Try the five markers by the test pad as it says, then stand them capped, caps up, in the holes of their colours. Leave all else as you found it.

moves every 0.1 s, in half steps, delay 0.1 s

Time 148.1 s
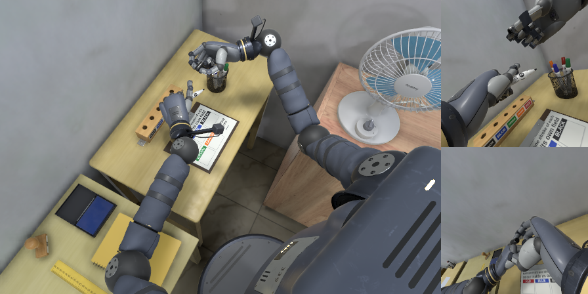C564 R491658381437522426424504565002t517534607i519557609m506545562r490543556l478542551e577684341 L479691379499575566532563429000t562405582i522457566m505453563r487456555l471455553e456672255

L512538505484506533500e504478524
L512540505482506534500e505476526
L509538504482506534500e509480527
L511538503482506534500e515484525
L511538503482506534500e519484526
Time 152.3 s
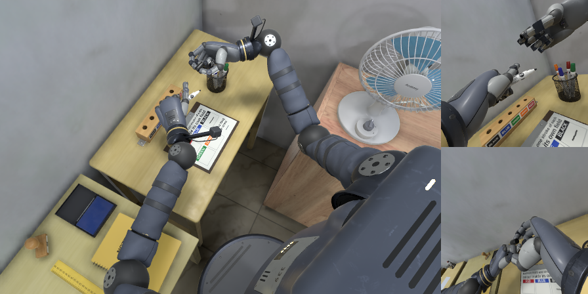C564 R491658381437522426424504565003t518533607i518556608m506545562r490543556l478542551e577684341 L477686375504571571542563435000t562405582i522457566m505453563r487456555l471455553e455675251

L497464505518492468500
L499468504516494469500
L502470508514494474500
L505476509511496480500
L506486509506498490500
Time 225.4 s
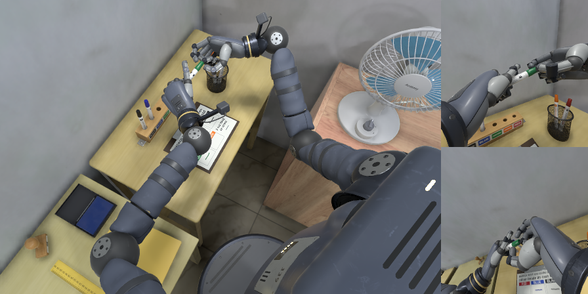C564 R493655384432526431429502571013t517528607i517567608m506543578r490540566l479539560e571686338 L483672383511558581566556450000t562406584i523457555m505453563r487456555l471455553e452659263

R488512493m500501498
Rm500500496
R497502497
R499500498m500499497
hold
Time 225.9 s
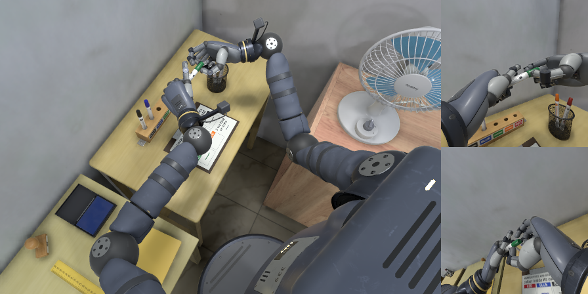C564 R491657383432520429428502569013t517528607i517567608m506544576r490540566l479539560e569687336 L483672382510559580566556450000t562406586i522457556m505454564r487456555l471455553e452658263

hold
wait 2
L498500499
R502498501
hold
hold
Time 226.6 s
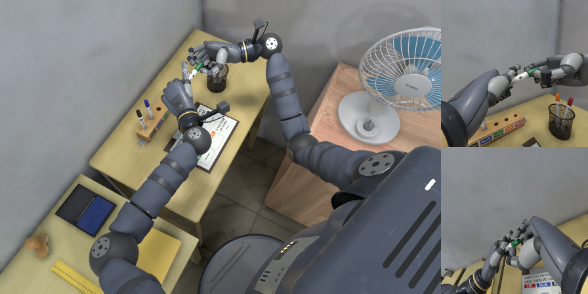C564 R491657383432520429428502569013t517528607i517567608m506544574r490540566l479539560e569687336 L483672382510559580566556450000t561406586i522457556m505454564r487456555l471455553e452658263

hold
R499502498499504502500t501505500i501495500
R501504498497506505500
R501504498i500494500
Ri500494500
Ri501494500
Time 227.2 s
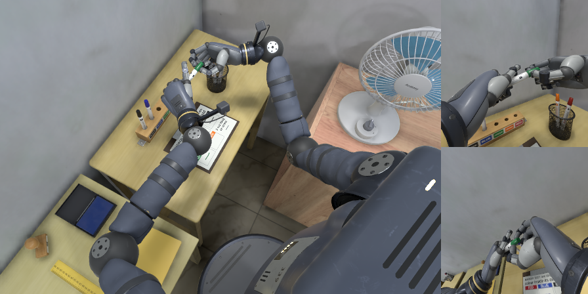C564 R491658383430517431430501571005t518532607i518561608m506544574r490540566l479539560e569689334 L483672382510559580566556450000t561406586i522457556m505454564r487456555l471455553e452658263

Rt500501499i501494499
Rt500504497i501494496
Rt501517490i503484489m500500497r500501498l500501498 L500500500
Rt504527482i506476480r500500497l501500497
Rt503524484i505477482m500500497r500500497l501500497
Rt503522487i505478485m500500497r500500497l501501497
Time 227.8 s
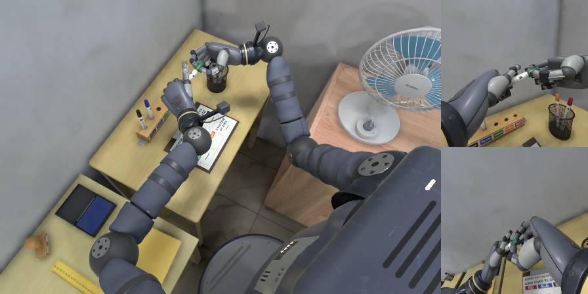C564 R491658383430517431430501571002t518534606i519558608m506544571r490540564l479539557e569689334 L483672382510559580566556450000t561406586i522457555m505454564r487456555l471455553e452658263

Rt502518489i504481487m500500497r500500497l501500497 L499502498
R502498501t502521486i505478484m500500497r500500497l500500498 L497502497
Rt503524483i506476481m500500497r500501497l500500498
R503498503t504527480i507474478m500500497r500501497l500500498
Rt504529477i507472475m500500497l500501498
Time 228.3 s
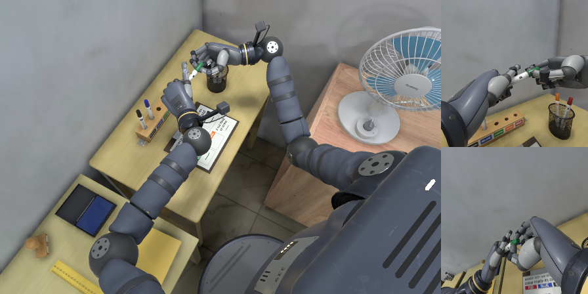C564 R491658382430517431430501571002t518534607i518558609m506544567r490540559l479540553e569689334 L483672382510559580566556450000t561406586i522457555m505454564r487456555l471455553e452658263

Rt504530476i508471473m500500497r500501498
Rm500501498l500501499 L497500497
Rr500501499l500501499
Lt503499496i500497509m500497507r500499508l500500507
Lt504499495i500482533m500479535r500484536l500492527
R501498502m500501499r499501499 L498500501t504499495i501457544m500455545r498455548l499488530
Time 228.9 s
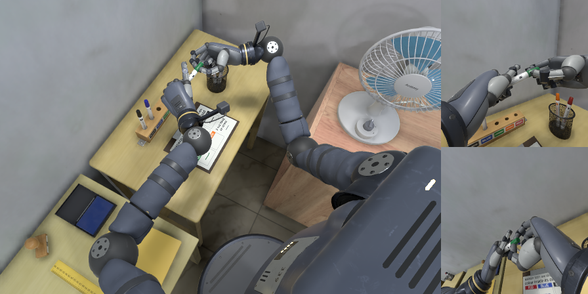C564 R491658383430517431430501571002t518535607i518559609m506545563r490542556l478541551e569689334 L483672382510560580566556450000t561405585i523458557m505453565r487456557l471455554e452658263

Rt503527478i508471474 L501500502t503499496i501458536m500466532r499469534l499487521
R499500496t502524482i507473478m500501498l500501499 Lt501500499i501481512m500489507r500489508
R499500498t501520486i505476482m500501497r500501498l500501498 Li500506499m500509497r501509497l499495503
R500500500t501516489i505479486 Lt499500501i499512496m500509497r500508497
R506496507t500513492i504482489m500499500r500501499 L494502493l500498501
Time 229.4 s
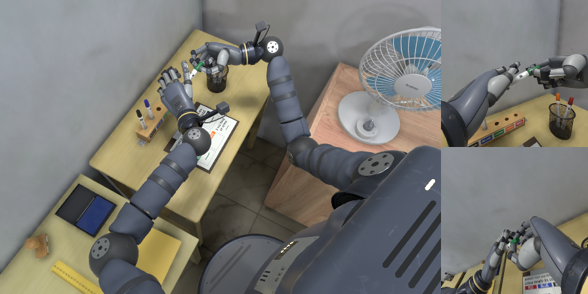C564 R491658383430517431430501571002t519535607i518559609m506546561r490543555l478542550e569689334 L483673382510559580566556450000t565404579i523423602m505424606r488430601l470442584e452659263

R512494513l500500501 L488506487i500503499
R520490522 L480508478e480500480
R524488527 L476510471e474500474
R524488529504500499500i504484489m500500502r500500501 L473512468
R519492524506498498500 L473516468
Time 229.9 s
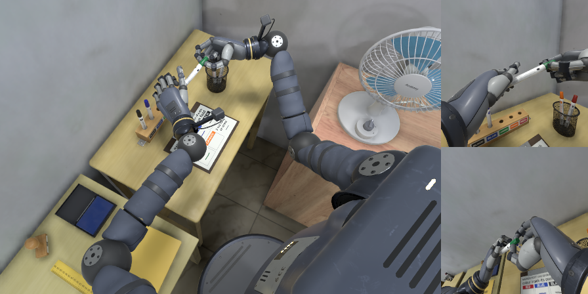C564 R495656387430517431430501571003t519534607i518557609m506545561r490543554l477542550e571686337 L479674378510559580566556450000t564404580i523430599m505428605r487433600l470440585e448659258

R506500515514496496500 L472518472501502498500
R491508506523496494500 L470522473503502497500
R481514497531494492500e489492507 L470526473503502495500e480512464
R473518493535494493500 L469526475505504495500e482510465
R470520489537492492500 L471526477505504495500
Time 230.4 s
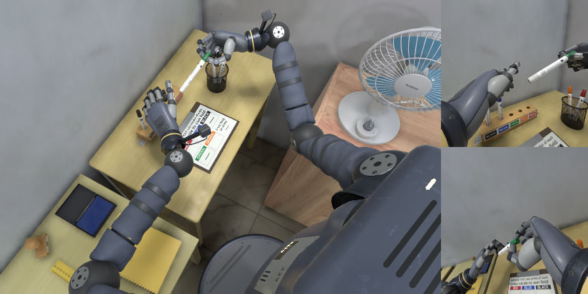C564 R496657391433531432427493568003t519534607i518557609m506545563r490543555l477542550e571683342 L472680370512558581567556450000t564404580i523430599m505428605r487433600l470440585e442663249

R470520489537492490500 L473524478503502495500
R472520489537494490500 L481516484503502495500
R472520489537494492500 L487510489
R472520487535492493500 L495506495
R470520487535492493500
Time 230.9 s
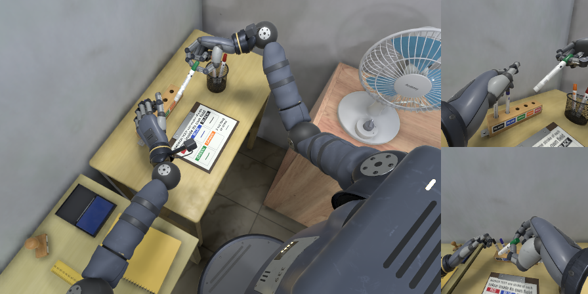C564 R488664388441558444422477557003t519534607i518557609m506545563r490543555l477542550e569682342 L466685365516555582568554450000t564404580i523430599m505428605r487433600l470440585e440666241

R472522487537492490500 L500500500
R472520489537494490500
R472520489537494492500
R472522487537492492500
R471524485537492490500
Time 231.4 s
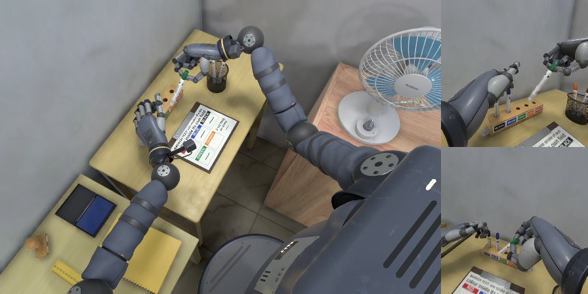C564 R480670386450579463416466542003t519534607i518557609m506545563r490543555l477542550e568682342 L465685365516555582568554450000t564404580i523430599m505428605r487433600l470440585e440666241

R470522487535492491500
R470522487535492493500
R470522487533494493500
R464522491525496493500
R460520498517496495500
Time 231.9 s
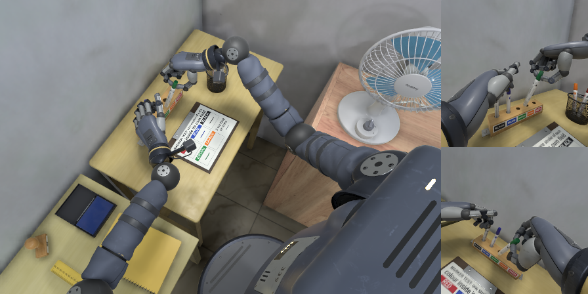C564 R473677383459590488410462523003t519534607i518557609m506545563r490543555l477542550e566682341 L465685365516555582568554450000t564404580i523430599m505428605r487433600l470440585e440666241

R462516504
R470512506
R482506503
hold
R498500501
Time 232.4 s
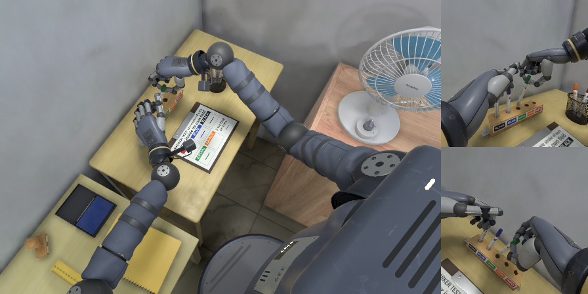C564 R464681384461592494409463519003t519534607i518557609m506545563r490543555l477542550e561681341 L465685365516555582568554450000t564404580i523430599m505428605r487433600l470440585e440666241

hold
hold
Rt499515492i504483488
hold
R500506500498500499500
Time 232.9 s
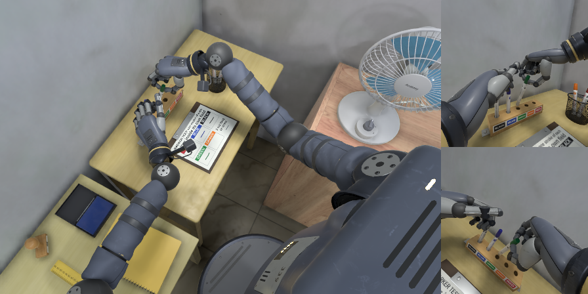C564 R464681384461592494409463519003t519534607i518557609m506545563r490543555l477542550e561681341 L465685365516555582568554450000t564404580i523430599m505428605r487433600l470440585e440666241

R499514502495498497500
R499516502
R502512501
R508506498498500501500
R510502497498500499500
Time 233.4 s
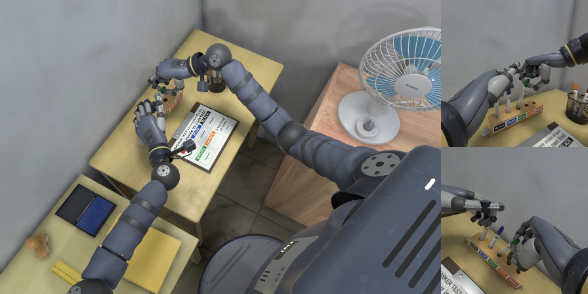C564 R464684384462592492409464519003t518534607i518557609m506545563r490543555l477542550e561681341 L465685365516555582568554450000t564404580i523430599m505428605r487433600l470440585e440666241

R502500499498500492500
R492498502498500486500
R478496504496500476500
R469496506494500470500
R467496507494500469500t500516491i504482487
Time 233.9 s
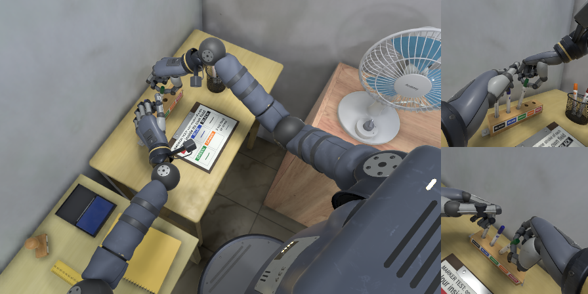C564 R462684385474596489405477520003t518533607i518557609m506545563r490543555l477542550e557677343 L465685365516555582568554450000t564404580i523430599m505428605r487433600l470440585e440666241

R469498506494500470500
R478502504497500480500t501518490i505481485
R488508501t501521487i505478482
R496520501
R498528501500500500500t500517491i504482486m500500499
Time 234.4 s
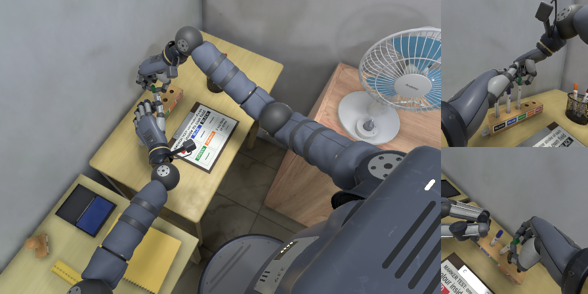C564 R457685386492599485402495520003t518534607i518557609m506545563r490543555l477542550e546665347 L465685365516555582568554450000t564404580i523430599m505428605r487433600l470440585e440666241

R498530501t500515492i504483488
R498524501
R500514500
hold
hold
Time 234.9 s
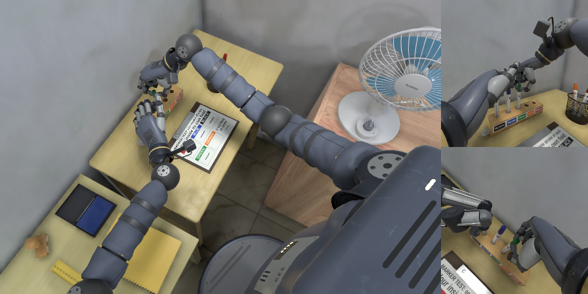C564 R457691386492599485402495520003t518533607i518557609m506545562r490543555l477542550e546667346 L465685365516555582568554450000t564404580i523430599m505428605r487433600l470440585e440666241

Rt500511494i503487491
Rt500504498i501495497
R500494500t500499500i500501500
R502488499t500498500i500502500
R510474508500504500500t500496501i500504500
R522464519501510498500t500495501i499504500
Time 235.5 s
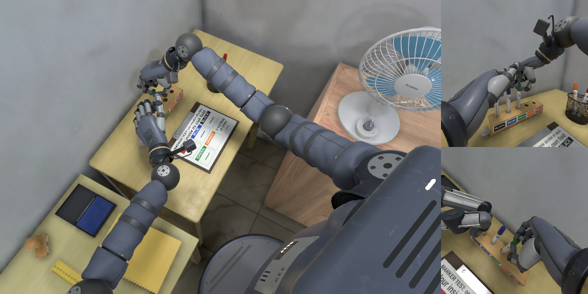C564 R457690386492599485402495520005t518532607i518559609m506545562r490543555l477542550e546667346 L465685365516555582568554450000t564404580i523430599m505428605r487433600l470440585e440666241

R541464539501520496500t499490499i499512499m500499505r500498504l500500503
R560472554502528493500t499494499i499510499m500498508l501499503
R573482565502534491500i499506499m500499509r500498507l501498504
R578490568501536489500t499500500m500500506r500500504l501497505
R581492572501536489500m500500504r500500502
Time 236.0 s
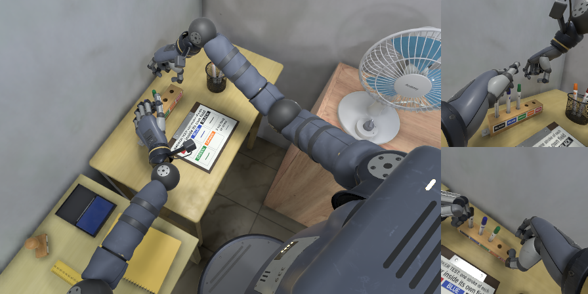C564 R469683397494599488408499540019t517523607i517571608m506543569r490541560l478541554e553666351 L465685365516555582568554450000t564404580i523430599m505428605r487433600l470440585e440666241

R581492572502536491500r500500502l501499504
R581492572504536491500m500500502r500500502l501500502
R579494572503536489500r500500502
R576500569502534491500r500500502l500500501
R568508562502528493500
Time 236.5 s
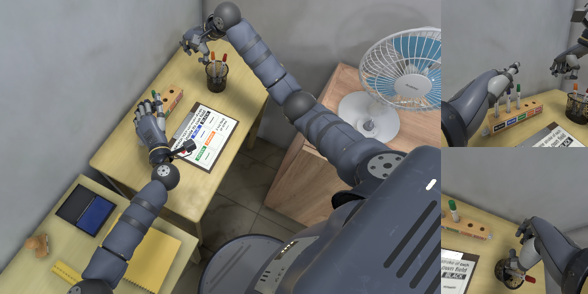C564 R491681417499600491427505568019t517523607i517571608m506543574r490541564l479539559e563663356 L465685365516555582568554450000t564404580i523430599m505428605r487433600l470440585e440666241

R552516546500518494500r500499501
R535516530501510496500
R516510514
R505504505
hold
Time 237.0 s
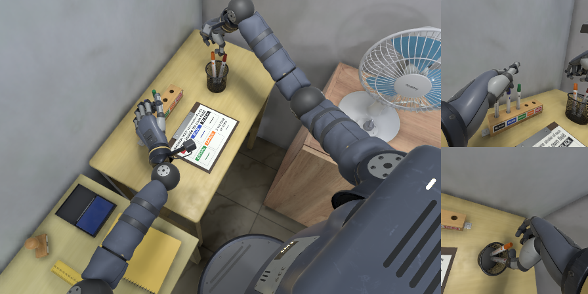C564 R504684428502600492439508579019t517523606i517571608m506543574r490540566l479539560e568662358 L465685365516555582568554450000t564404580i523430599m505428605r487433600l470440585e440666241

hold
hold
hold
hold
R498500499
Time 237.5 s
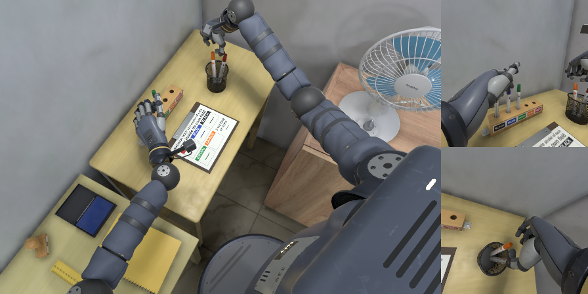C564 R504684428502600492439508579019t517523606i517571608m506543574r490540566l479539560e568662358 L465685365516555582568554450000t564404580i523430599m505428605r487433600l470440585e440666241

hold
hold
hold
hold
hold
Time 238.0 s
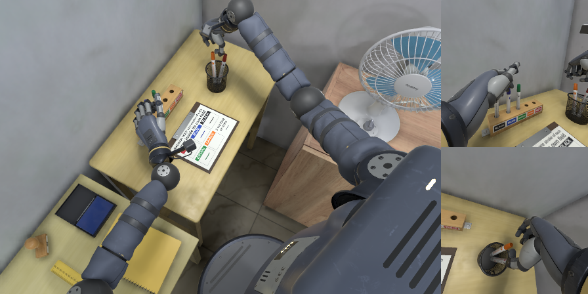C564 R503684428502600492439508578019t517523606i517571608m506543574r490540566l479539560e567662358 L465685365516555582568554450000t564404580i523430599m505428605r487433600l470440585e440666241

hold
hold
hold
Rt500501500i500499500
R502504499t501505500i501495500
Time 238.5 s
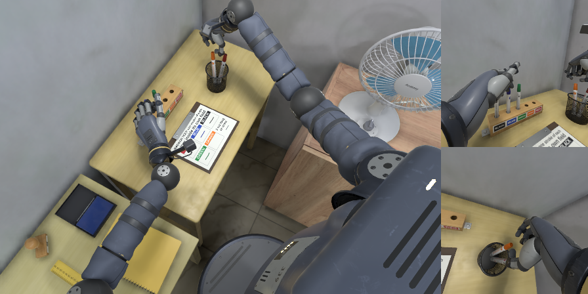C564 R503684428502600492439508578019t517523606i517571608m506543574r490540566l479539560e567662358 L465685365516555582568554450000t564404580i523430599m505428605r487433600l470440585e440666241

R502508499500502500500
R502514499i501495500
R501520498t500502500i500495500
R501526498499500498500i500495500
R501526498t500502500i500495500
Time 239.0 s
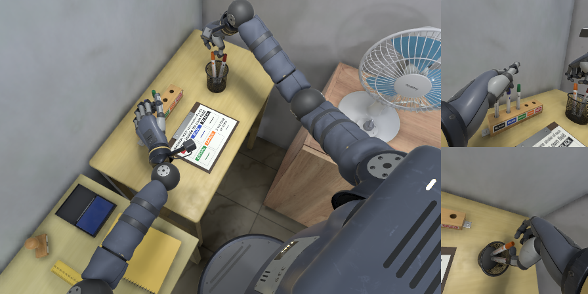C564 R504687428502600492439508579010t518528607i518564608m506543574r490540566l479539560e568663357 L465685365516555582568554450000t564404580i523430599m505428605r487433600l470440585e440666241

R501522498t500503500i501495500
R501514498t500504500i501495500
Rt500504500i501495500
R502498499t500501500i500499500
R500486500t501507496i501492495m500500498r500500499l500500499
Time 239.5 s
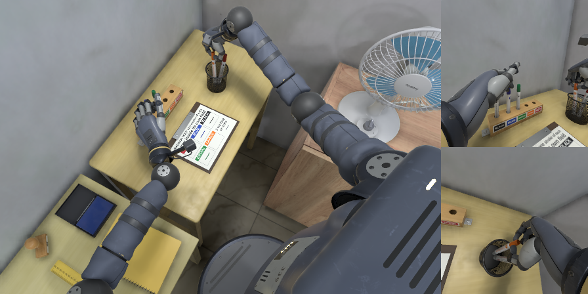C564 R504692427503600492439508579003t517532607i519557609m506543574r490540566l479539560e569665356 L465685365516555582568554450000t564404580i523430599m505428605r487433600l470440585e440666241

R500472500t502516491i503485489m500500497r500500497l501500497
R499444502t503522486i505479484m500500497
R498422501t502518489i504482487m500500497r500500497l501501497
R498408499499500502500t500514492i503486491m500500497r500500497l501501497
R496410493495500505500t499510494i502489493m500500497r500500497
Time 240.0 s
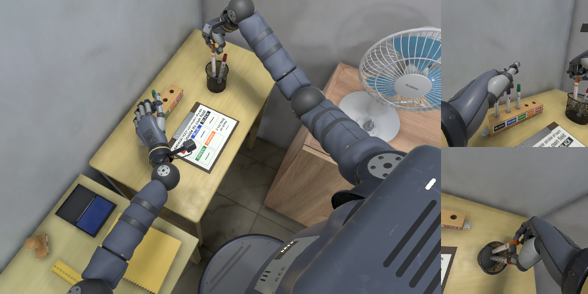C564 R504681428503600492439508579002t519533607i518557608m507544571r490540563l479539557e567660358 L465685365516555582568554450000t564404580i523430599m505428605r487433600l470440585e440666241

R495428481491500513500m500500497r500500497l500500498
R491454467487500520500m500500497r500501497l500500498
R488478456482498526500t499512493i503487491m500500497l500500498
R487490450479498530500t499510493i503488492m500500497r500501498l500501498
R486492448478500533500t499512493i503487491
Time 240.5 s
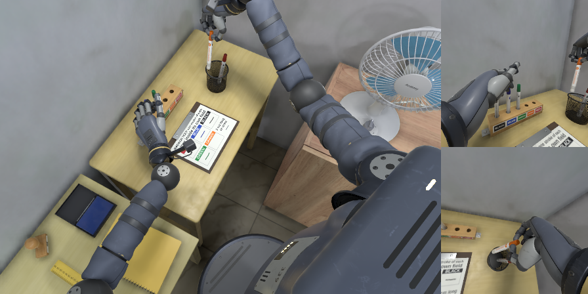C564 R502665421489598482438507578002t519533607i518557608m507544566r490541558l479540553e566658360 L465685365516555582568554450000t564404580i523430599m505428605r487433600l470440585e440666241

R486492448478500533500m500501498r499501499
R486494448478500533500t499511493r499501499l500501499
R486496446477498531500t498510494i502488492m500501499
R486496446479498530500r500501499
R486494446480500532500
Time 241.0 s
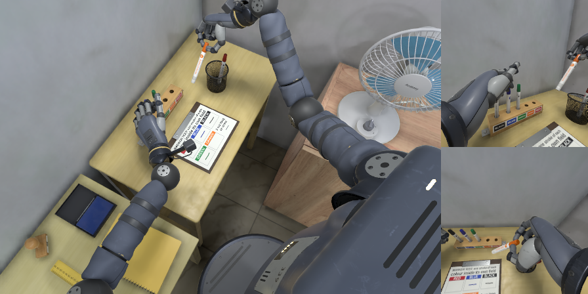C564 R497662406461585464436504577003t519533607i522557609m507545563r490542556l478541551e568669353 L465685365516555582568554450000t564404580i523430599m505428605r487433600l470440585e440666241

R486494448478500533500t502512494i494490494r500501499
R486496448478498533500
R484496446478498533500t504513493i495488493
R484496446479500530500t504514492i496486491
R486496454481500528500t505514492i499484489e478538450
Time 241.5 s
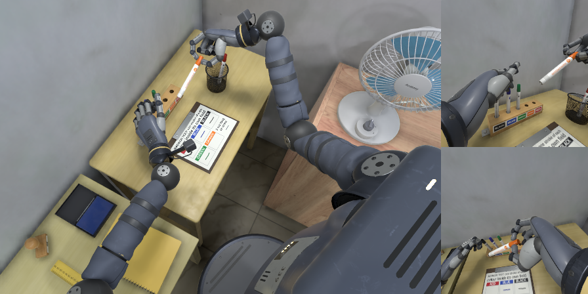C564 R492660391439561449435499576001t515534607i523556609m507545563r490543556l478542551e566682342 L465685365516555582568554450000t564404580i523430599m505428605r487433600l470440585e440666241

R488498462483498523500t505513492i502484489
R491500475490498515500
R497500488i503485490e508508492
R499498496499500502500e513502501
hold
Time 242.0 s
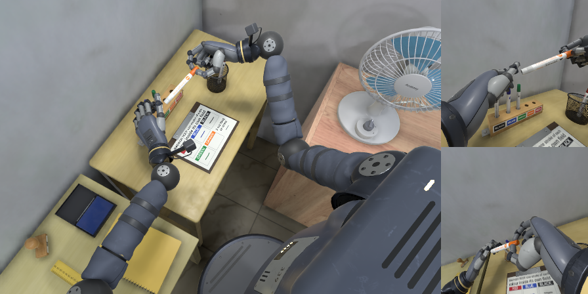C564 R489659382430543442435497576003t520533607i519557610m507545563r490543556l478542551e563688333 L465685365516555582568554450000t564404580i523430599m505428605r487433600l470440585e440666241

hold
hold
L514486515499502502500i500510491m500511490r501510490l501508492
Rt498514492 L529472530495504505500e504472538
L537464540494504508500i499509490m500510489r500509490l500507491e508464552
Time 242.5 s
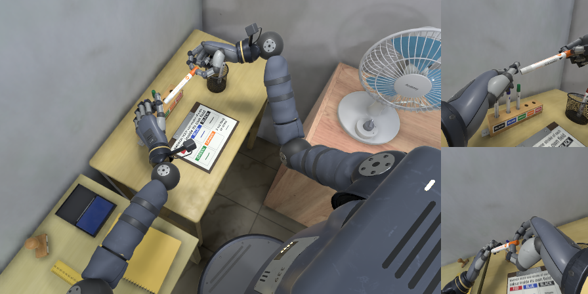C564 R489659382430542442435497576003t521533607i518557609m507545563r490543556l478542551e564688333 L466684366516555582567555450000t564404580i523433597m505431602r487436597l470443583e440666242

L540464541493504506500i500506490m500507489r500507489l500504491e514468552
L536472536i500505490m500506489r500506489l500504491e518478543
L531480529i500506490m501507488r500506489l500504491e518486535
L528484526501500502500i500506489m500507488r500506488l500504491
L527486524i500506489m500506488r500505488l500503491
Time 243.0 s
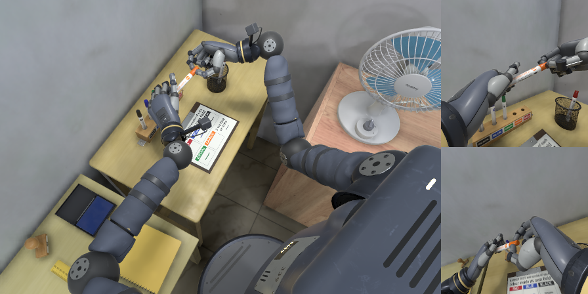C564 R489659382430542442435497576003t519533607i518557610m507545563r490543556l478542551e564688333 L476676376517559579564555446000t564404580i522446580m505445583r488450578l471452568e444658254

L520490520i499500500m500499500r501500500l501500500
Rt499513493i503484489 L512494513t499500500i500500499m500500499r500500499l501500500
Rt500516492i504482487 L509496510i501500499m500500498r500500499
Rt500515492 L502500506t498499499i501500497m500500497r499500498
R499502498i503483488 Lt496498499i500500496m500500496r500500497l499500499
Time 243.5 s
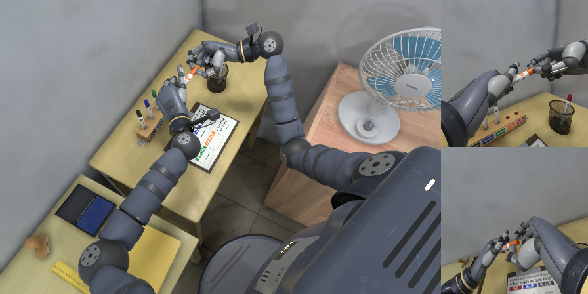C564 R489659382430542442435497576003t518533607i519557610m507545563r490543556l478542551e564688333 L480675381516559579563556446000t563404580i522450573m505449574r488453569l472454562e448658259

Rt501517491i504481486 Lt495498499i500500496m500500496r500500497l499500499
Rt501520489i505479484 Li500501495m500500495r500500496l500500498
Rt502522487i506477481 Lm500500495r500500496l500500498
Rt502524485i506475479 Li500500495m500500495r500500496l500500498
Rt502527482i507474476 Lt503501501i500500495m500499496r500500496l500500498
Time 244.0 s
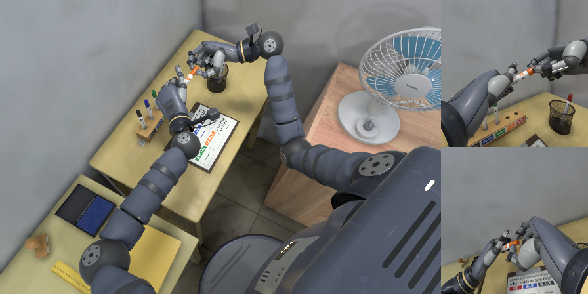C564 R489659382430542442435497576003t519533607i518557610m507545563r490543556l478542551e564688333 L480675381516559579563556446000t558402579i522452571m505449567r488453564l471454560e448658259

Rt501521488i505478484 Lt506503501i500500495m500499496r500499496l500500498
Rt500507497i502492496 Lm500499496r500499497l500500498
Rt500499500i500501500 Li500500495m500499496r500499497l500500498
Rt499498500i499503500 Lm500499496r499499496
R498502499496498501500t499496500i499504500 Lm500499496l500500498
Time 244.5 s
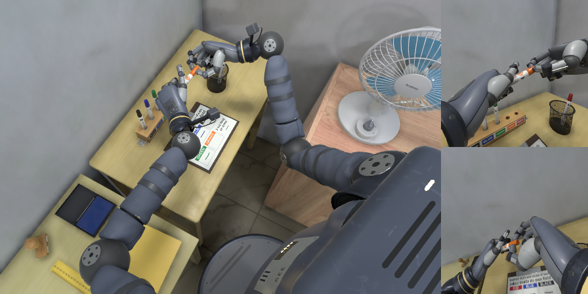C564 R489659382430542442435497576003t520533607i519557610m507545563r490543556l478542551e564688333 L480675381516559579563556446000t563404579i522453569m505450565r488453560l471454557e448658259

R495504495489490505500t499495500i499505500 Lt501501501i501500495m500499496r500499496
R494506493480480510500t499492501i499509499m500499505r500499504l500499504 Lr500499496l500500498
R494506491476476511500t498493499i499507498m500499506r500499503l500499503 Lm500499496
R494506491474476511500t499499499i500504498m500500506r500498506l501498506 Li500500496r500499497
R494506491480480510500t499504499i500500499m500500506r500499504l500499503 Lm500499497l500500499
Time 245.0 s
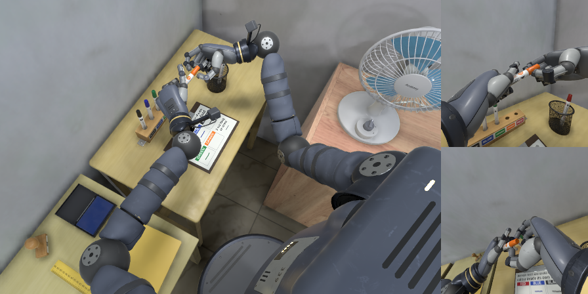C564 R488659380436530429426502568017t518523607i517566609m507544567r490542559l478541554e562687334 L480674381516559579563556446000t564404579i523454567m505451564r488454556l471454554e448658259

R496502493485486506500t500504500m500500505l500500503e498492509
R499500496492492502500r500500502l500500502e506494507 Li500500496m500499497r500499497
Rm500500502r500500502 Ll500500499
R500500500r500500502
Rr500500502l501500501 Lm500499497
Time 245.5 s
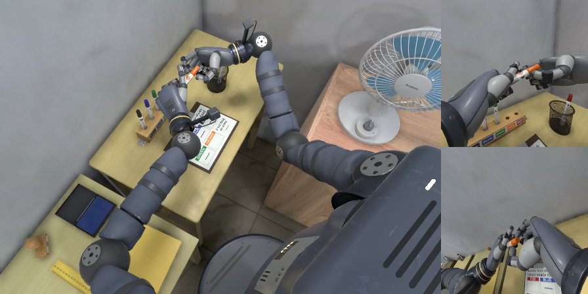C564 R487660378444518419419506558013t517527607i517567608m507544574r490541564l478540558e561685336 L480675381516559579563556446000t564404579i522455567m505452563r488455556l471455553e448658259

Lt499501503r500500498
Lt497503507
hold
Lt496501504r500500498
Lt496499501
